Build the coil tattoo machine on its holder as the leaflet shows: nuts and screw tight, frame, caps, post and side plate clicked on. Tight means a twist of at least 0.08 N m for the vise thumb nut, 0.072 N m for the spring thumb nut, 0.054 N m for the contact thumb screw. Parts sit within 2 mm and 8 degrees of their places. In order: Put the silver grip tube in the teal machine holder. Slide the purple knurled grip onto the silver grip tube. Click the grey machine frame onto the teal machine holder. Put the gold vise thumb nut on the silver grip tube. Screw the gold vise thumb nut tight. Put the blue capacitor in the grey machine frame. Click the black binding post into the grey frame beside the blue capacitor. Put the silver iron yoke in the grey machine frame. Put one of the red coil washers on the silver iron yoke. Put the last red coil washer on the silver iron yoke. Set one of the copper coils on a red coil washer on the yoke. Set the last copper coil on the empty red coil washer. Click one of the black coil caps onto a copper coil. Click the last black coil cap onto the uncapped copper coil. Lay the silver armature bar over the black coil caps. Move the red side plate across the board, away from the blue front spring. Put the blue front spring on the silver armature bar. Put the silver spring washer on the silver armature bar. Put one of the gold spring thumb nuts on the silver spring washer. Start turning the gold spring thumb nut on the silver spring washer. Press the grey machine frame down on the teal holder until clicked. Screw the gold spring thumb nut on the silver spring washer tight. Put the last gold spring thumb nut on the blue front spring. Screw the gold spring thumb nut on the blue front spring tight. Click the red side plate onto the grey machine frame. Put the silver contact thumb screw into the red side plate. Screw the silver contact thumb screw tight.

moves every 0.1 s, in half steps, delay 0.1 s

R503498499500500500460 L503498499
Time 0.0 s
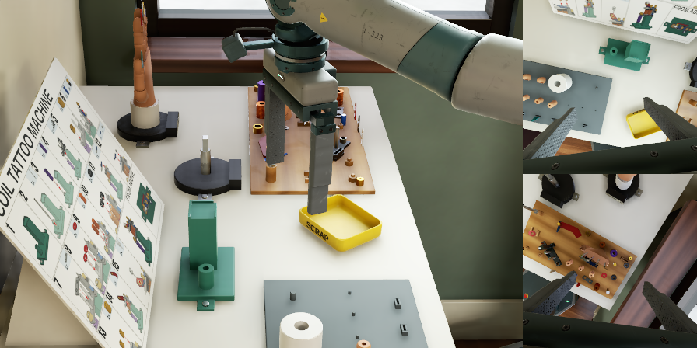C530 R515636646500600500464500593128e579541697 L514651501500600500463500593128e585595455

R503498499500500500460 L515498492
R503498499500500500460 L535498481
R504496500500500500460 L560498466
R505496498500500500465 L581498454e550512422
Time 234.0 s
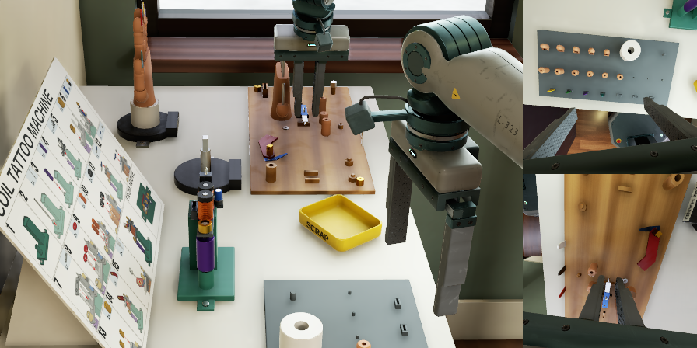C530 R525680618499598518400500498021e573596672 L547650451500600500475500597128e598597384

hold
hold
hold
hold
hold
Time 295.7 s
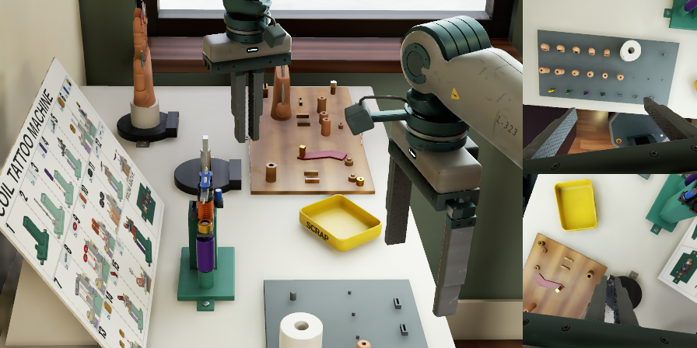C530 R496664560500600500405500468012e536585634 L547651451500600500475500597128e598597384

R460450393500528500500
R460450393499528502500
R464454399499528502500
R470460404499528502500e472478394
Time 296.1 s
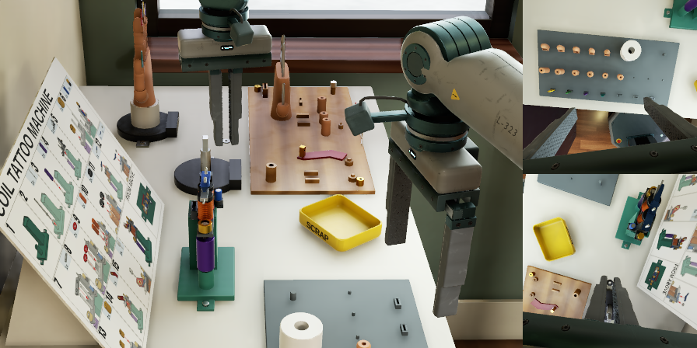C530 R489656540501600500401501485012e529582616 L547651451500600500475500597128e598597384

R476466405501520503500
R481474403
R492484414
R497492435
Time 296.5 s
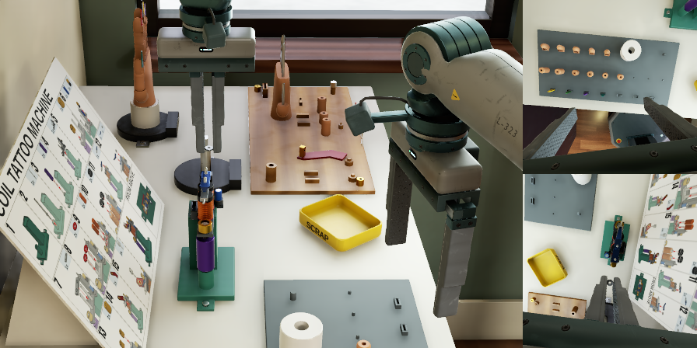C530 R484650523500600500400500498012e525578598 L547651451500600500475500597128e598597384

R502498463
hold
hold
hold
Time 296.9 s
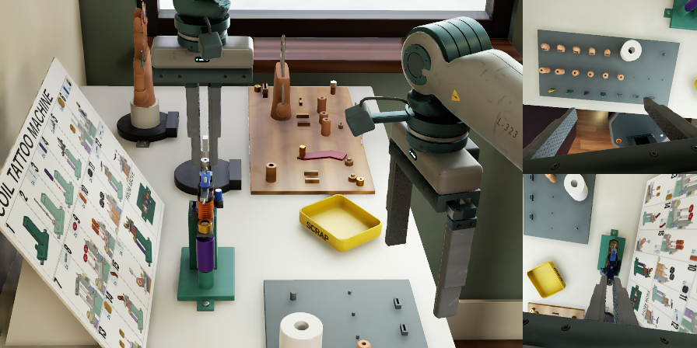C530 R483649514500600501400500498012e524578589 L547651451500600500475500597128e598597384

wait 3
R501498503
hold
hold
R503500504
R503504504
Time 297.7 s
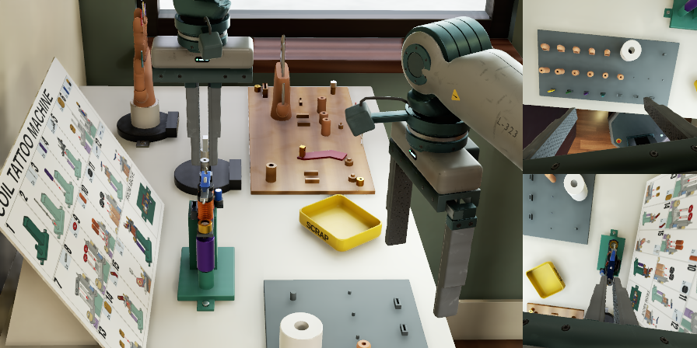C530 R483649514500600500400500498012e524578589 L547651451500600500475500597128e598597384

R503506504
R503506504
R503504504
hold
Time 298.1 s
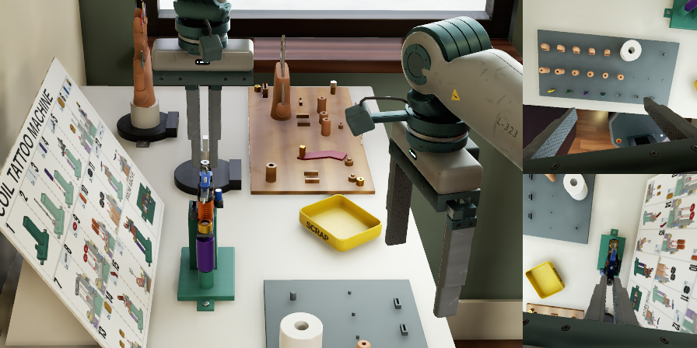C530 R483650514500600500400500498012e524579590 L547651451500600500475500597128e598597384

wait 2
R502500501
hold
R502502501
R502502501
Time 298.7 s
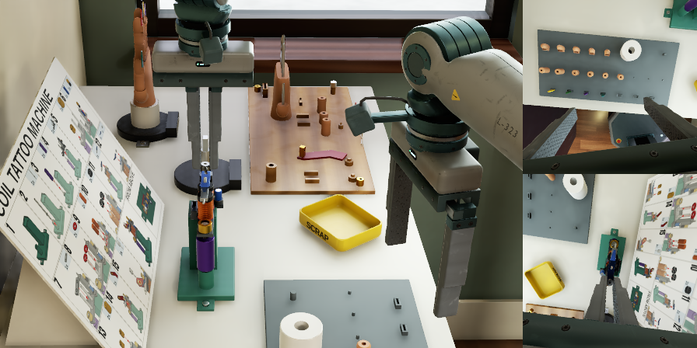C530 R483651514500600500400500498012e524580590 L547651451500600500475500597128e598597384

R502504501
R502504501
hold
hold
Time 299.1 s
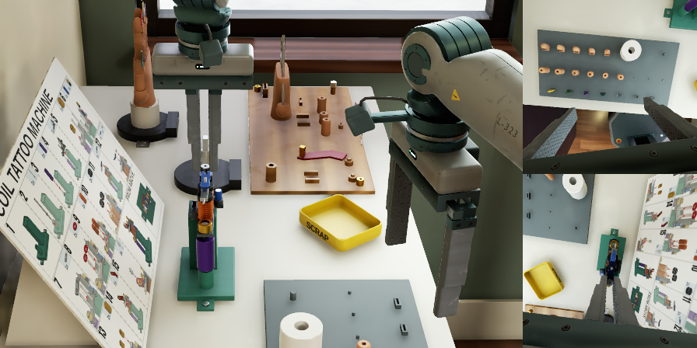C530 R483652514500600500400500498012e524580589 L547651451500600500475500597128e598597384

hold
hold
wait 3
R501502503
R501506503
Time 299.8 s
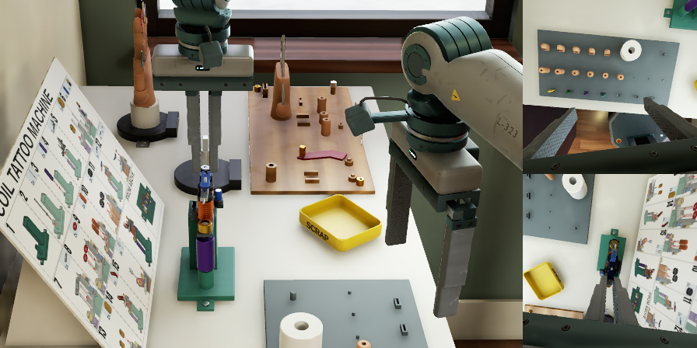C530 R483652514500600500400500498012e524580589 L547651451500600500475500597128e598597384

R501506503
R501506503
R501504503
R501504503
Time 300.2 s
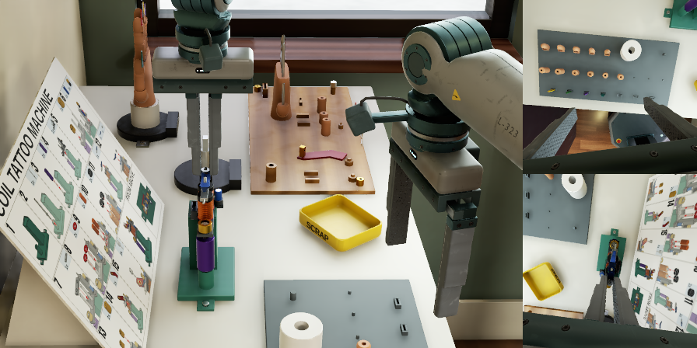C530 R483653514500600500400500498012e524581589 L547651451500600500475500597128e598597384

hold
hold
hold
R501500503500500500509
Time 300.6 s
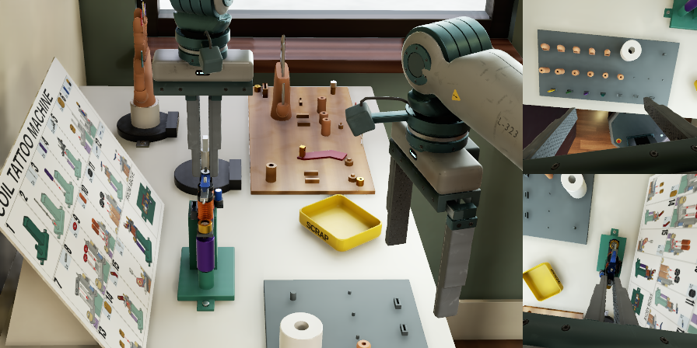C530 R483654514500600500400500498012e524581589 L547651451500600500475500597128e598597384

hold
hold
hold
R503494504
R502486519
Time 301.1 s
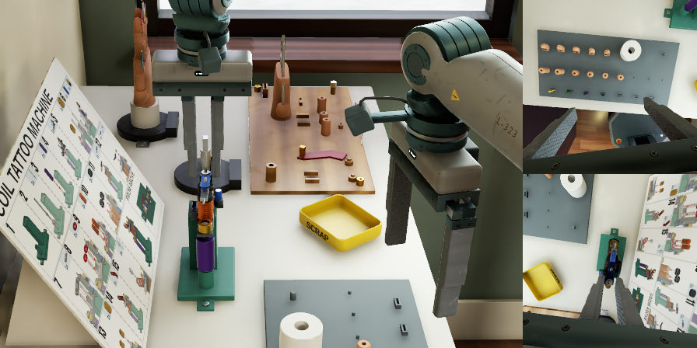C530 R483654514500600500400500498021e524581589 L547651451500600500475500597128e598597384

R505480537
R509482555
R520490567e506492562
R539506567498492499500
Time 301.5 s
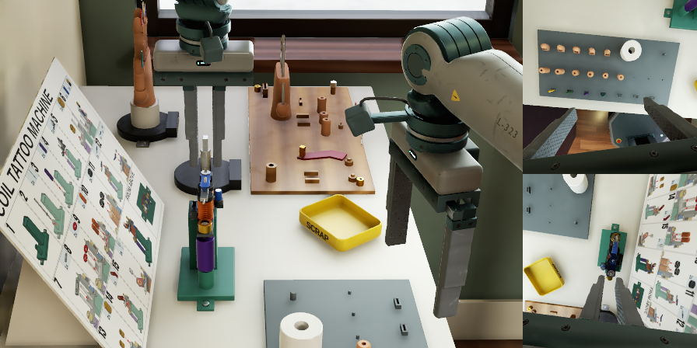C530 R483652519500600500400500498021e524580595 L547651451500600500475500597128e598597384

R562522565499484497500
R583534563501478498500
R595542567501476498500
R600546569500476500500
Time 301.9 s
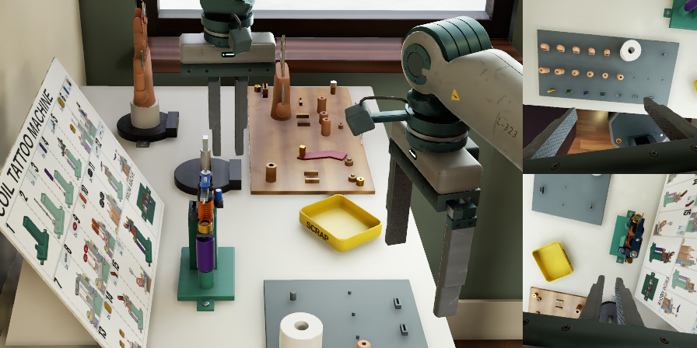C530 R493655531500600500400500490021e527581609 L547651451500600500475500597128e598598384

R604546571501476498506e532524583
R604546571501476498500e533520580
R604546571501476498500e535518576
R604550571501476498500
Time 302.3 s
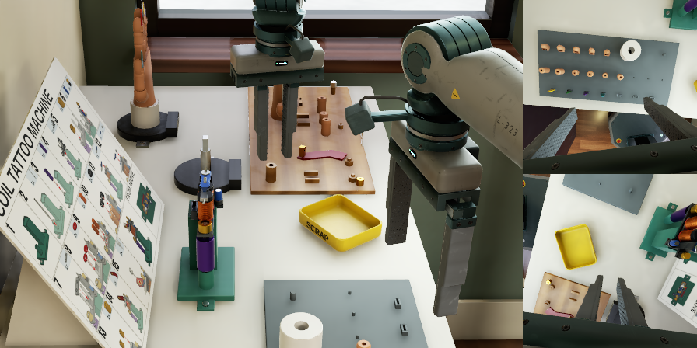C530 R510663543499600500403499476027e532585625 L547650451500600500475500597128e598597384

R602546570499476497500
R602546570499476497500
R602546570501476498500
R597544566501476498500
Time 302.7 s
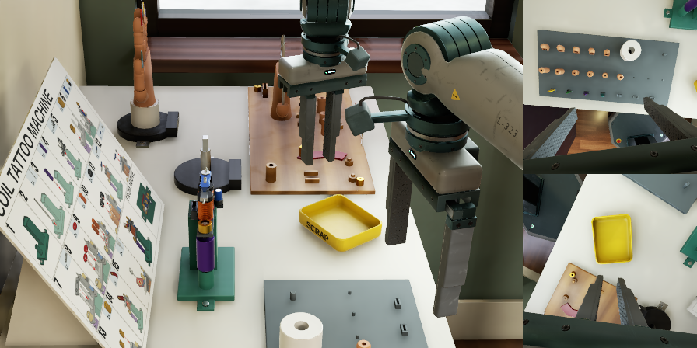C530 R528672556500600500408500461027e540590639 L547651451500600500475500597128e598597384

R586542558500478500500
R564542543501484498500
R539542525e517516517
R519530511
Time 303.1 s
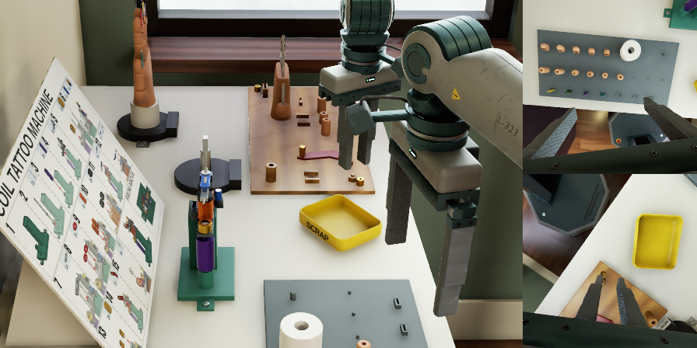C530 R543680567500600500414500449027e548594649 L547650451500600500475500597128e598597384

R507514503500500500500
hold
R503498499
hold
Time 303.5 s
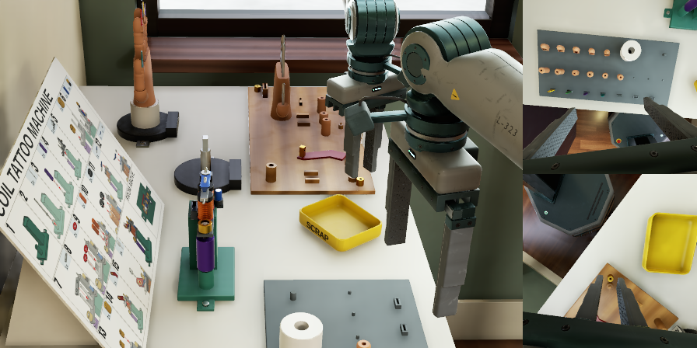C530 R545684568500600500414500448027e549595650 L547651451500600500475500597128e598597384

hold
R503506499
R504514497
R504518497
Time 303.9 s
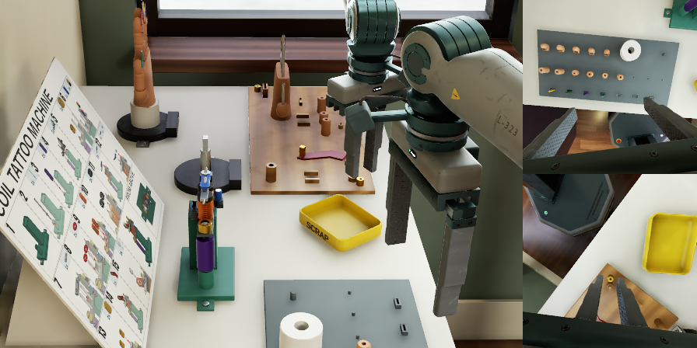C530 R546684568500600500414500449027e549595650 L547651451500600500475500597128e598597384

R504518497
R503516499
R500514500
hold
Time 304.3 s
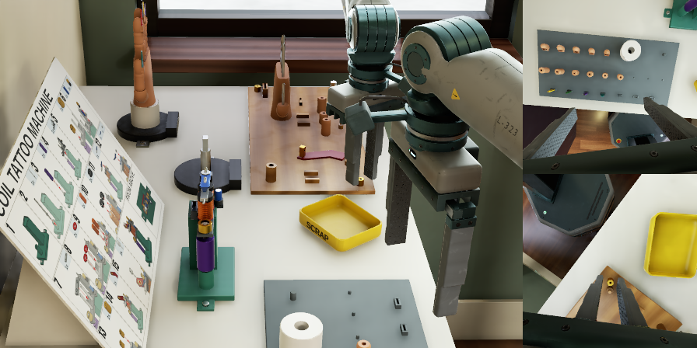C530 R546688568500600500414500449027e549597649 L547651451500600500475500597128e598597384

hold
hold
R503498499500500500473
hold
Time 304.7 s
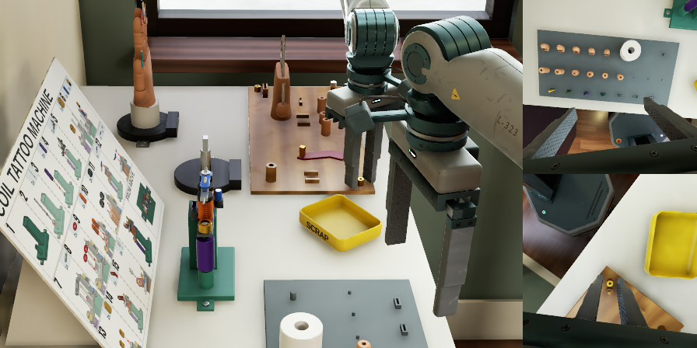C530 R546689568500600500414500449027e549598649 L547651451500600500475500597128e598597384

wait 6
R503498499
hold
hold
R501482498
R497466496
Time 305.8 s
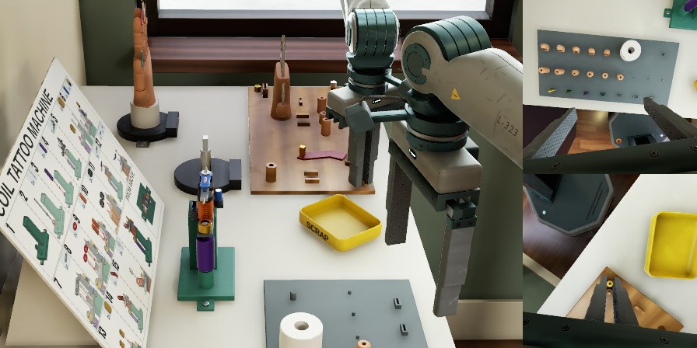C530 R546689567500600500414500449012e549598649 L547651451500600500475500597128e598597384

R489454490
R483456483500502500500
R473460476500508500500
R464462468500514500500
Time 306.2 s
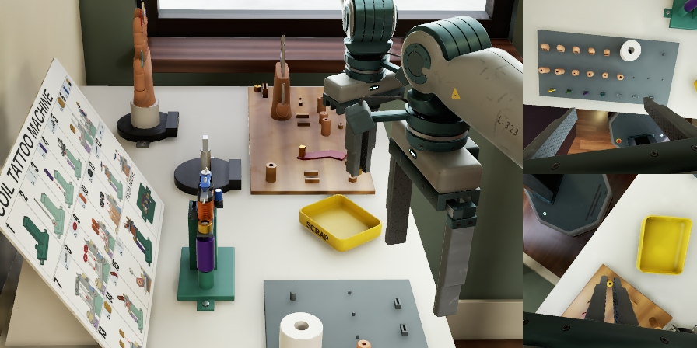C530 R543682565500600500414500449012e547595648 L547650451500600500475500597128e598597384

R447458453500518500500
R431452441500522500500e456476439
R420446431500524500500
R416444430499524502500
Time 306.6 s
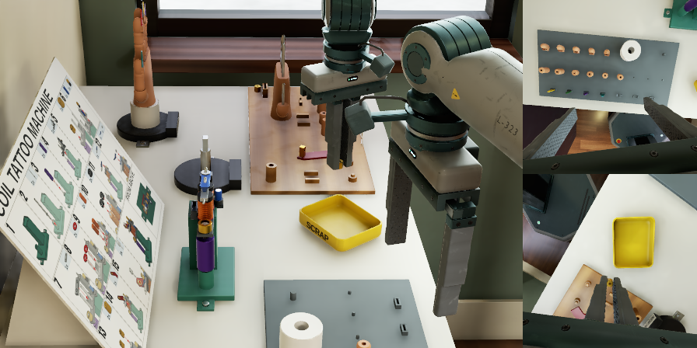C530 R533674557501600500409501460012e542592642 L547651451500600500475500597128e598597384

R417442428499524502500
R416442430501524503500
R414442429501524503500
R416442430499524502500
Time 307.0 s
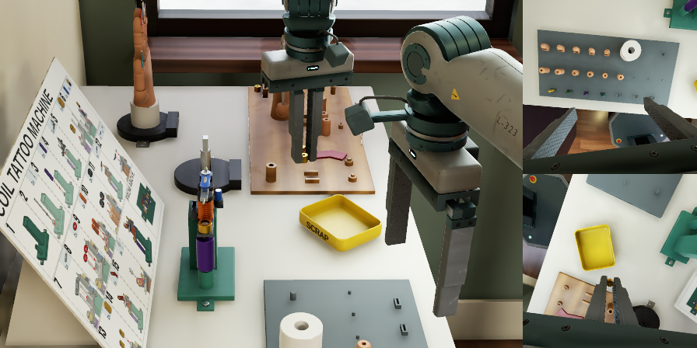C530 R518664544500600500404500474012e534587629 L547650451500600500475500597128e598597384

R417442428499524502500e468470418
R416444430499524502500e470470413
R416444430499526502500e473472408
R419448429499524502500e477472408
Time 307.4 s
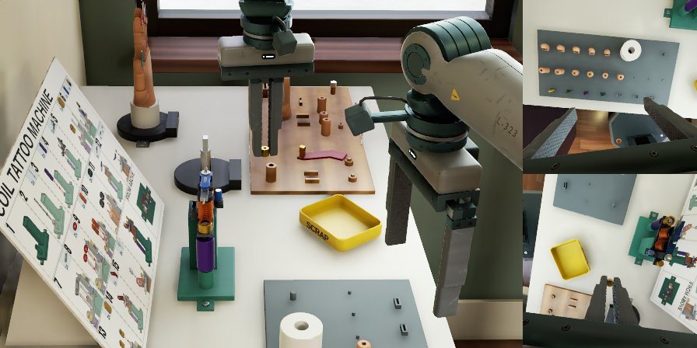C530 R502655531501600500401501489012e528582614 L547650451500600500475500597128e598597384

R421460428499518502500
R425474429
R438486440
R455492455
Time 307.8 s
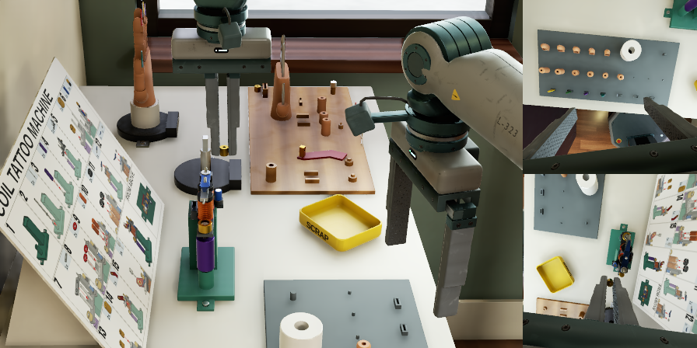C530 R488648518501600500400501499012e525578598 L547651451500600500475500597128e598597384

R476496476
R491498491
hold
hold
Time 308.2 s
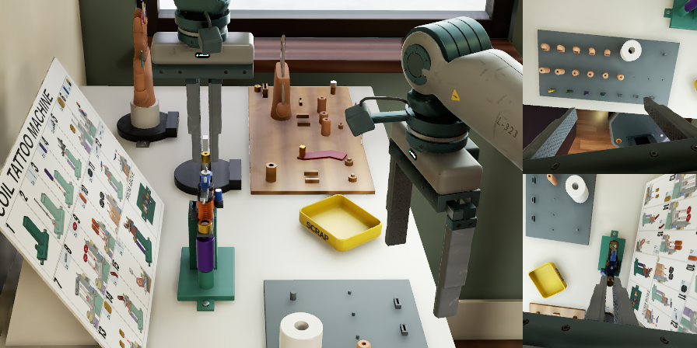C530 R483648514500600500400500499012e524578589 L547651451500600500475500597128e598597384

hold
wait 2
R501500503
R501504503
R501508503
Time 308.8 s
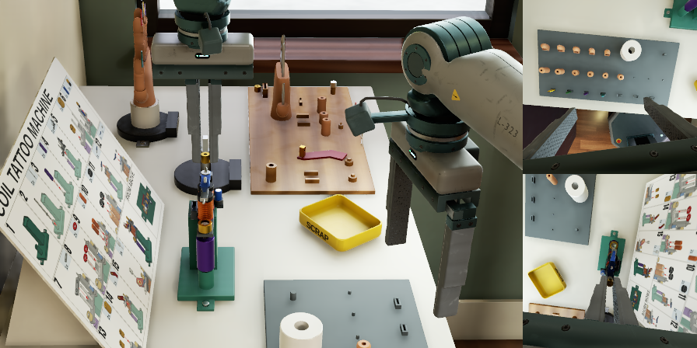C530 R483648514500600500400500499012e524578589 L547651451500600500475500597128e598597384

R501510503
R501508503
R503506504
R503506504
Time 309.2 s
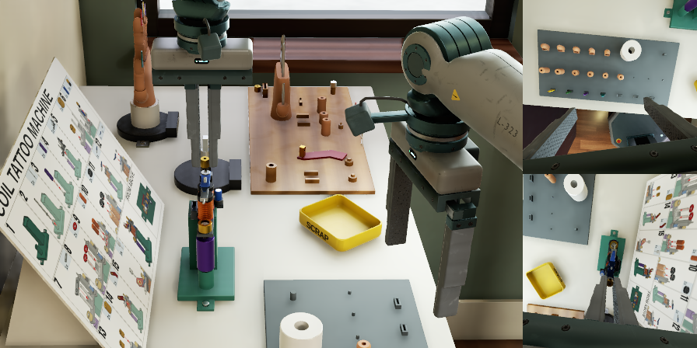C530 R483650514500600500400500499012e524579589 L547651451500600500475500597128e598597384

R504506502
R502506501
R502506501
R502506501
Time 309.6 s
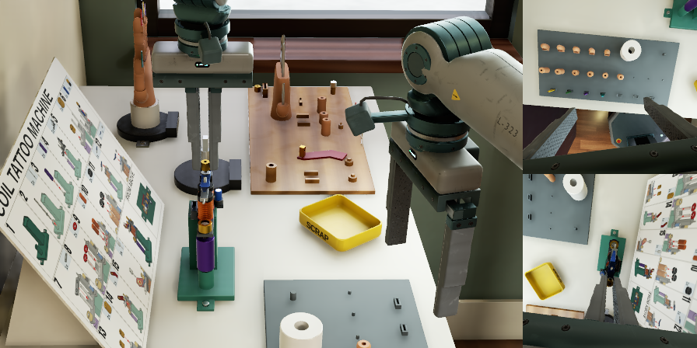C530 R483651514500600500400500499012e524580590 L547651451500600500475500597128e598597384

R502506501
R502498501500500500500
hold
hold
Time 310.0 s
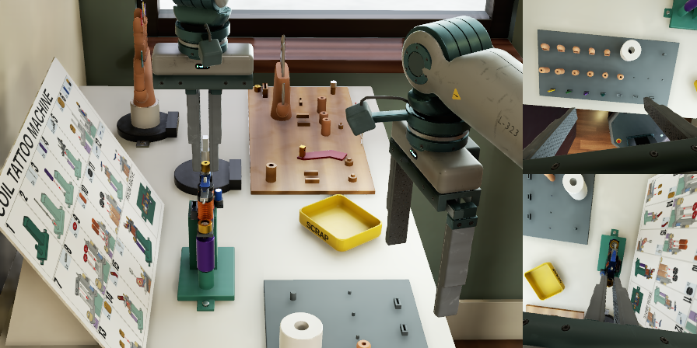C530 R483652514500600500400500499012e524580589 L547650451500600500475500597128e598597384

hold
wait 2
R502498501500500500505
R502500501500508500500
R502500501500546500500
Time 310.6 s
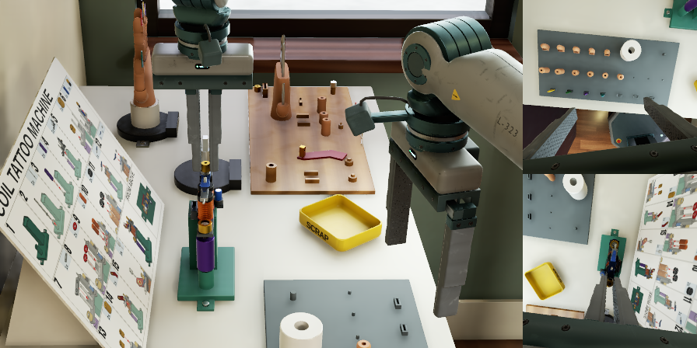C530 R483652514500600500400500499012e524580589 L547651451500600500475500597128e598597384

R502500501500590500500
R502500501500620500500e501508494
R502500501500630500500
R502500501500632500500e499500493
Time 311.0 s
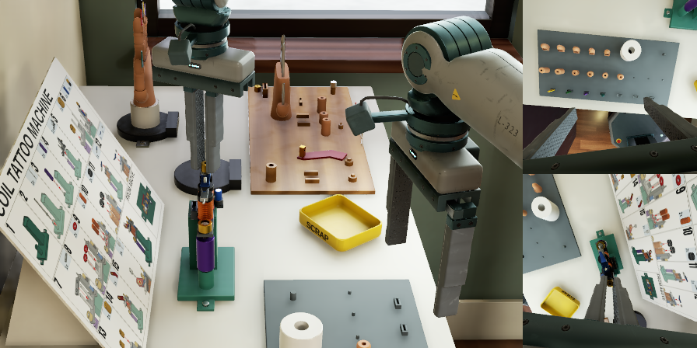C530 R483652514500600500414500550012e524581589 L547650451500600500475500597128e598597384

R502500501500618500500
R502500501500542500500
R502500501500456500510
R502500501500394500504
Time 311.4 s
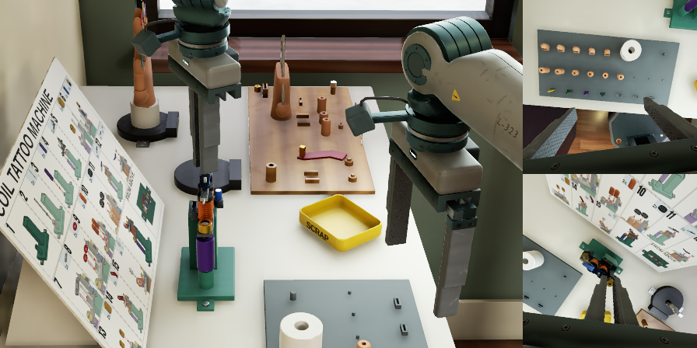C530 R483652514500600500450500586012e524581589 L547651451500600500475500597128e598598384

R502500501500370500500e501498494
R502498501500366500500
R504496502500366500500
R504498502500366500500
